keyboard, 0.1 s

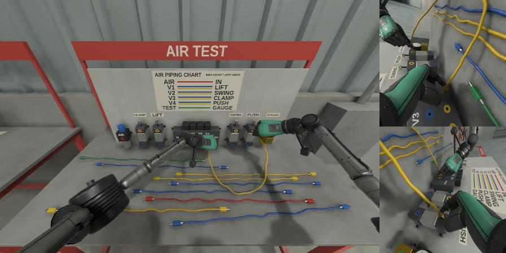R 348 390 528, 2 68 73, -100 1 1, 1, tips 12 35 123, 16 58 125, 7 45 63, -10 42 56, -22 42 51. L 100 487 530, 1 76 65, -100 1 0, 3, tips 16 -33 124, 16 -58 125, 7 -45 62, -10 -43 56, -22 -42 51. Base. Head 0 30. Camera 1395, 0 54 84, 100 0 0

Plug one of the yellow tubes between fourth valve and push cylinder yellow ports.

R> w4 x1 L> w3 x3
